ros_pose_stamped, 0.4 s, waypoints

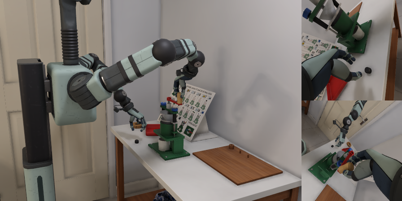R 518 -81 312, 0 3 -100, -4 100 3, 19, tips 13 22 104, 20 54 105, 6 54 105, -8 36 47. L 409 179 78, 0 0 -100, -82 57 0, 35, tips 13 -15 104, 20 -63 105, 5 -63 105, -8 -34 56. Base. Camera -131 -1227 609, 39 89 -24, 92 -40 0
right_pose: {position: {x: 0.5181, y: -0.0812, z: 0.3123}, orientation: {x: -0.021, y: 1.000, z: 0.016, w: 0.001}}
right_gripper: {position: 0.0194}
right_thumb: {thumb_x: 0.0132, thumb_y: 0.0218, thumb_z: 0.1039}
right_index: {index_x: 0.0202, index_y: 0.0538, index_z: 0.1048}
right_middle: {middle_x: 0.0056, middle_y: 0.0539, middle_z: 0.1051}
right_ring: {ring_x: -0.0081, ring_y: 0.0356, ring_z: 0.0474}
left_pose: {position: {x: 0.4092, y: 0.1793, z: 0.0785}, orientation: {x: -0.464, y: 0.886, z: 0.001, w: 0.000}}
left_gripper: {position: 0.0352}
left_thumb: {thumb_x: 0.0127, thumb_y: -0.0151, thumb_z: 0.1043}
left_index: {index_x: 0.0204, index_y: -0.0629, index_z: 0.1049}
left_middle: {middle_x: 0.0051, middle_y: -0.0629, middle_z: 0.1052}
left_ring: {ring_x: -0.0081, ring_y: -0.0342, ring_z: 0.0558}
base: {forward: 0.0000, left: 0.0000, turn_left: 0.000}

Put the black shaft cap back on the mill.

right_pose: {position: {x: 0.5179, y: -0.0811, z: 0.3049}, orientation: {x: -0.021, y: 1.000, z: 0.016, w: 0.001}}
right_gripper: {position: 0.0047}
right_thumb: {thumb_x: 0.0148, thumb_y: 0.0389, thumb_z: 0.0989}
right_index: {index_x: 0.0188, index_y: 0.0459, index_z: 0.1023}
right_middle: {middle_x: 0.0050, middle_y: 0.0442, middle_z: 0.1012}
right_ring: {ring_x: -0.0081, ring_y: 0.0348, ring_z: 0.0481}
left_pose: {position: {x: 0.4004, y: 0.1789, z: 0.0489}, orientation: {x: -0.470, y: 0.883, z: -0.003, w: 0.002}}
left_gripper: {position: 0.0353}
left_thumb: {thumb_x: 0.0126, thumb_y: -0.0151, thumb_z: 0.1043}
left_index: {index_x: 0.0204, index_y: -0.0628, index_z: 0.1049}
left_middle: {middle_x: 0.0051, middle_y: -0.0631, middle_z: 0.1045}
left_ring: {ring_x: -0.0081, ring_y: -0.0342, ring_z: 0.0559}
